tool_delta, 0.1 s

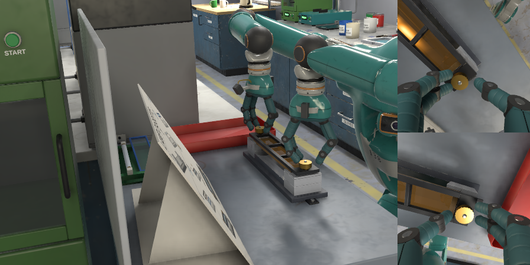R 144 425 1290, 0 100 0, -57 0 82, 33, tips 0 -26 145, 12 25 147, -12 25 147. L 222 417 1029, -1 100 0, 87 1 -49, 32, tips 0 24 145, 12 -24 146, -12 -24 146. Base. Camera 1334, -2 32 95, 100 6 0

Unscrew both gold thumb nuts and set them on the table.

R500500500500500500492t500506500i500495500m500495500 L500500500500500500494t500496500i500506500m500506500 B500500500
